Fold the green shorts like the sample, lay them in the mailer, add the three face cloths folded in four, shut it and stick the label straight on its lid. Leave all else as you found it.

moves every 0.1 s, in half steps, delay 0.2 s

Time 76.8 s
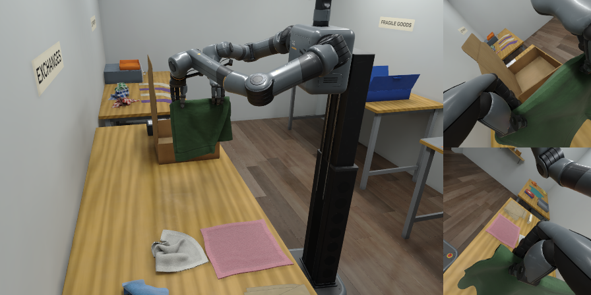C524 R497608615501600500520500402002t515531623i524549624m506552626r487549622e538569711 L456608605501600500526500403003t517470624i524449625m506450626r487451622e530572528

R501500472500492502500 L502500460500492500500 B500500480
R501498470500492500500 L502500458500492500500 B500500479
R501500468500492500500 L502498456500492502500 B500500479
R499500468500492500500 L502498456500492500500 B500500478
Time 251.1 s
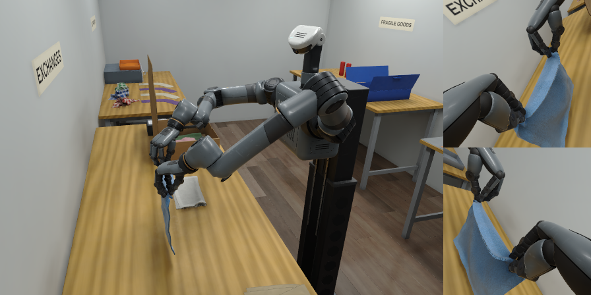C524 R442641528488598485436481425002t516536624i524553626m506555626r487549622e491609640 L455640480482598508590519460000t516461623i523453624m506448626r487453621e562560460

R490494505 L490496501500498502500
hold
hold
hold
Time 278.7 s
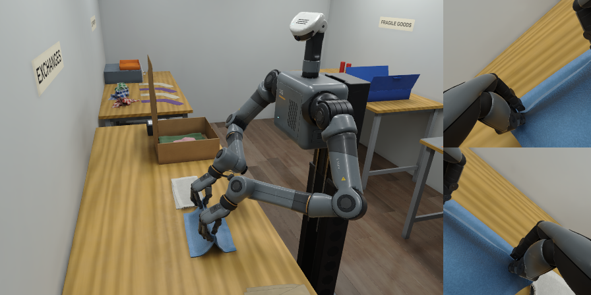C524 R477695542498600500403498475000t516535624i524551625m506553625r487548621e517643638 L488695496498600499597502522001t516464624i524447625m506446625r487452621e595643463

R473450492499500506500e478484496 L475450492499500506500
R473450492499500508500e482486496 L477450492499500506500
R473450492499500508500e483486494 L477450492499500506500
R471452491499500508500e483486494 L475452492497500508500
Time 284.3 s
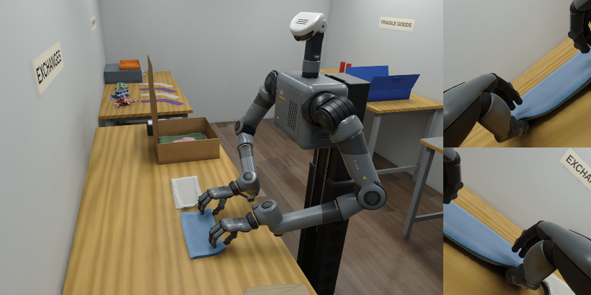C524 R485707543452587487416450478031t517523624i526571625m506571625r485570621e529650640 L497707497451587489585550519031t517477623i526430624m506429624r485430621e624651492

hold
R502498502 L502498502
hold
L502500500
R508498501 L508498501500500498500
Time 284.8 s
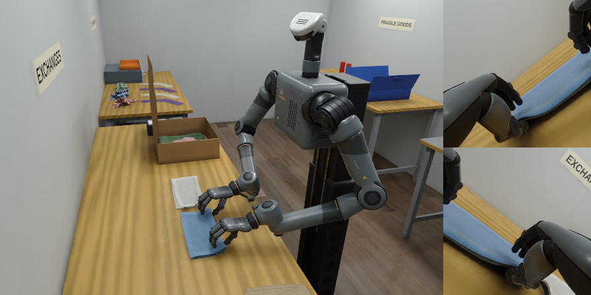C524 R485707543452587487416450478030t517523624i526570625m506571625r485570621e529650640 L497707497451587489585550519030t517477623i526430624m506430624r485430621e625650492

R518494504502500498500e500498504 L518496504
R525492508502500496500 L525492508502500496500
R527492508502500496500 L527492508502500496500
R521486514503496492500 L516482504501506492500e509484469
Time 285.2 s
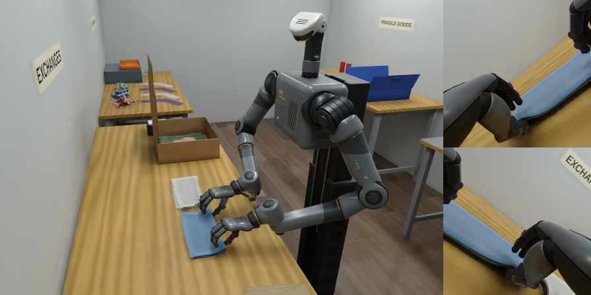C524 R488706544453587488416451477030t517523624i526570625m506571625r485570621e530650641 L500706498452587489585549519030t517477623i526430624m506430624r485430621e627649492

R510470525507488485500 L496466500501516484500e484474415
R501458532508480479500 L484456497502524478500
R497452534510478477500 L482456500502526474500
R497452536510478479500e469442559 L484454499502526474500
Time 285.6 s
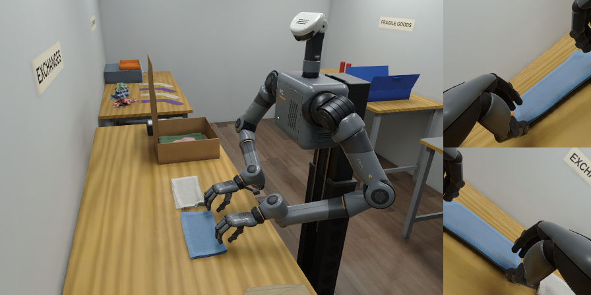C524 R492701548461591488413460471030t517523624i526570625m506570625r485570621e528645650 L502700499459591493590541512030t517477623i526430624m506430624r485430621e625643476

R499452536508478479500e469434555 L484452497502526474500
R501460530506482481500 L488460497502522480500
R501478514 L496480498501510490500
R500494502502498498500 L500496500502502496500
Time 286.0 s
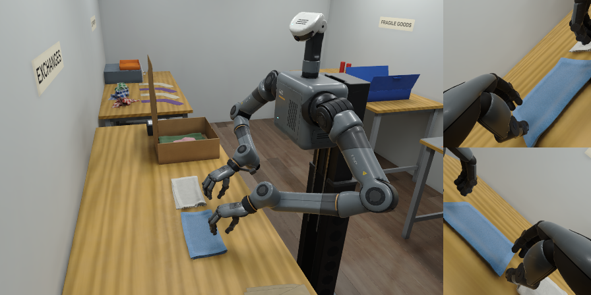C524 R492691556479597489414476454030t517523624i526570625m506570625r485570621e522632662 L499691499476597500597524493030t517477623i526430624m506430624r485430621e609627453

R502500500
hold
R496494516502494500500 L496492502500502498500
R484480548504484498500 L491478507498508496500
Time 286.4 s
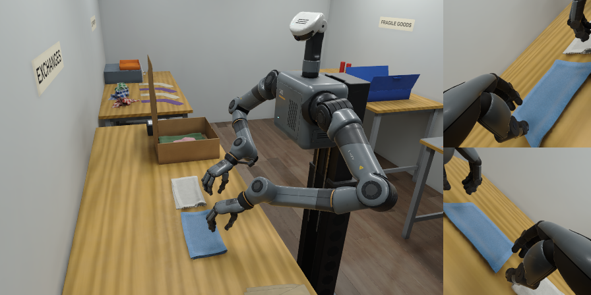C524 R493689557482598490415479452030t517523624i526570625m506570625r485570621e522631662 L499689499480598502597520490030t517477623i526430624m506430624r485430621e608626452

R479468572506474495500 L487466511497514494500
R477462580506472495500 L487462513497516492500
R477462580505472493500 L487462513497518492500
R477462578505472493500 L487462511499518492500
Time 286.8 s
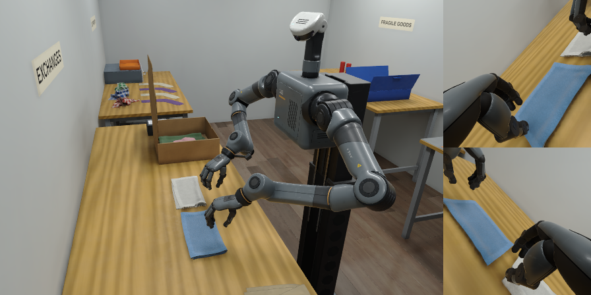C524 R490684568485598491422483439030t517523624i526570625m506570625r485570621e523613676 L497684500483599502597517483030t517477623i526430624m506430624r485430621e602619447

R477462578506472495500 L489462509499516492500
R477464578508472495500 L487462511497516492500
R479466574508474495500 L487464511497514492500
R482472562506478495500 L489470509499512494500
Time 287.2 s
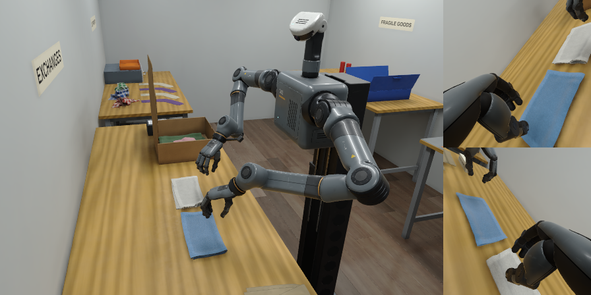C524 R485676586491599493437489423030t517523624i526570625m506570625r485570621e529587684 L495676503489599502595511470030t517477623i526430624m506430624r485430621e593611442

R483476554504480496500 L491474509499512494500
R484476548504482498500 L493476507498510496500
R486480541504486498500 L494480505500508496500
R489484537504488498500 L494482505500508496500
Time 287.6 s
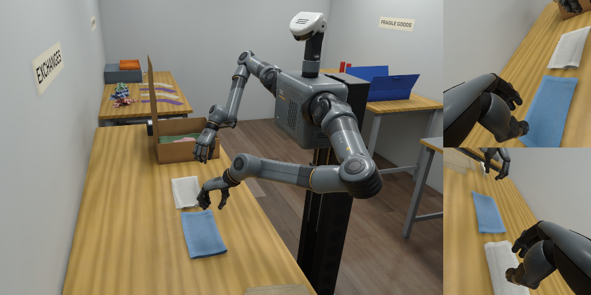C524 R481669599495600495451493413030t517523624i526570625m506570625r485570621e535572685 L492669505494600501592506461030t517477623i526430624m506430624r485430621e588605441

R491484537506488497500 L492482505500508496500
R490484539506486497500 L493482507500508496500
R488482545506484495500 L493480507498508496500
R485476554506480495500 L491476507498510496500
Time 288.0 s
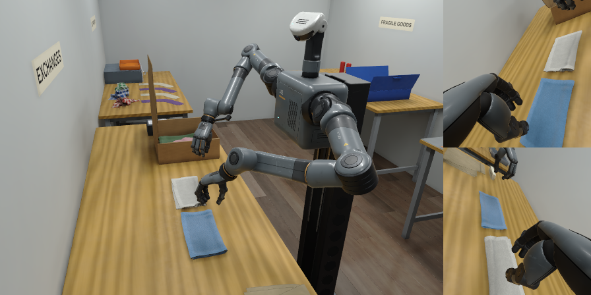C524 R479665608497600498459497409030t517523624i526570625m506570625r485570621e539567685 L491666506497600501589503455030t517477623i526430624m506430624r485430621e584602440

R487476549504480496500 L491476507500510496500
R494486527 L494486505500506496500e486484497
R499496508
hold
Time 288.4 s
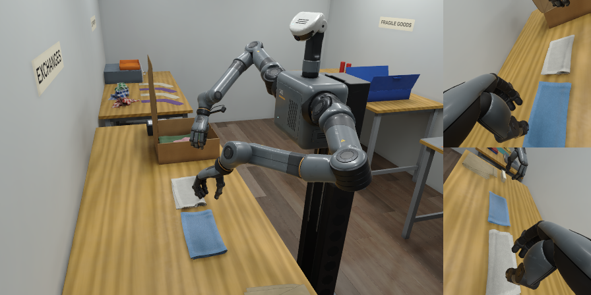C524 R476661618499600500472500404030t517523624i526570625m506570625r485570621e541565685 L489661508500600500586500449030t517477623i526430624m506430624r485430621e580599440

hold
hold
B500500496
R500500500 B500500489
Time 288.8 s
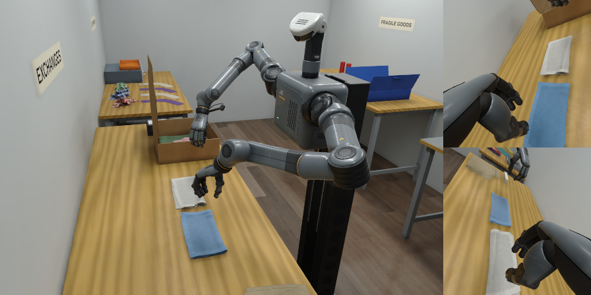C524 R476660618500600500472500404030t517523624i526570625m506570625r485570621e541565685 L489661508501600500586499448030t517477623i526430624m506430624r485430621e580599440

B500500480
B500500473
B500500467
R502500502 L500498502 B500500461
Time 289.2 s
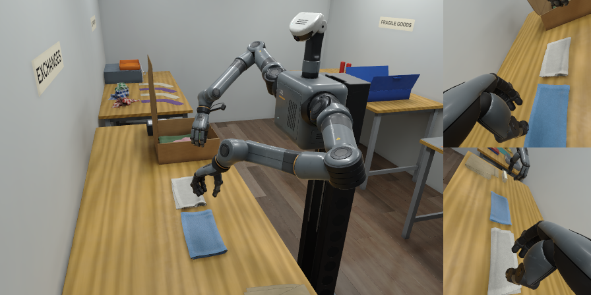C524 R478660622500600500468500405030t517523624i526570625m506570625r485570621e547565687 L487661512500600500584500445030t517477623i526430624m506430624r485430621e573599440

R502500502 B500500455
R500500502 L500500502 B500500450
R500500502 L500500502 B500500445
B500500440
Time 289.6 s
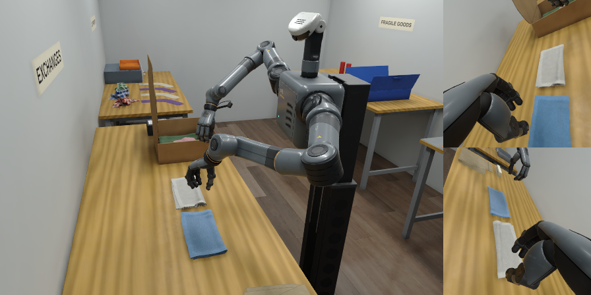C524 R486660637500600500456500410030t517523624i526570625m506570625r485570621e564565692 L481661526500600500576499435030t517477623i526430624m506430624r485430621e556599444

B500500435
B500500430
L500500502500502500500 B500500427
R502500502 B500500424
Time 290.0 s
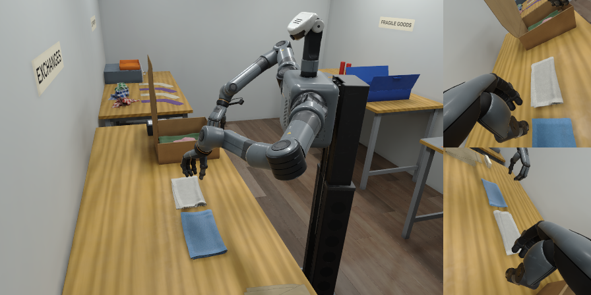C524 R500660656500600500440500420030t517523624i526570625m506570625r485570621e588565696 L474661548500600500563499422030t517477623i526430624m506430624r485430621e532599454

B500500421
B500500418
B500500417
B500500416
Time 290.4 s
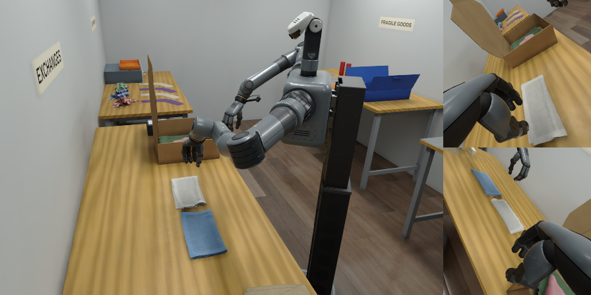C524 R523661676500600500423500436030t517523624i526570625m506570625r485570621e618565694 L473661577500600500542499409030t517477623i526430624m506430624r485430621e507599472

B500500416
B500500416
B500500417
B500500418
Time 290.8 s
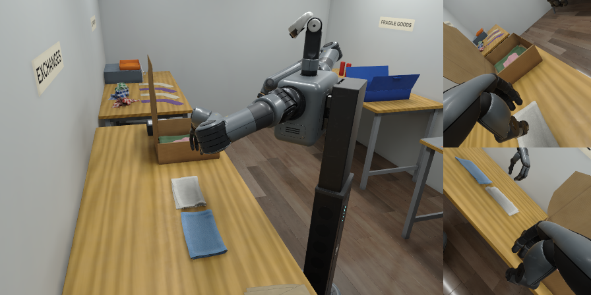C524 R553661690500600500409500457030t517523624i526570625m506570625r485570621e649565684 L478661608500600499517499402030t517477623i526430624m506430624r485430621e485599498

B500500421
B500500424
B500500427
B500500430
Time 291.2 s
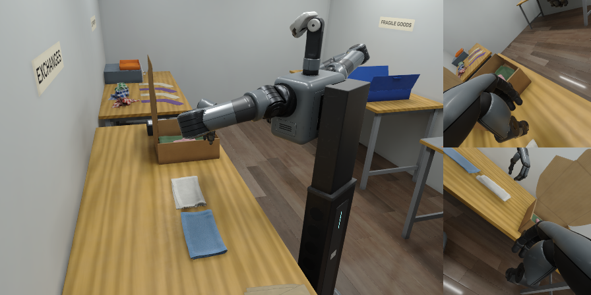C524 R583661697500600500402500481030t517523624i526570625m506570625r485570621e675565667 L491661635500600499493499400030t517477623i526430624m506430624r485430621e471599526

B500500434
B500500439
B500500445
R498500500 L498500498 B500500450
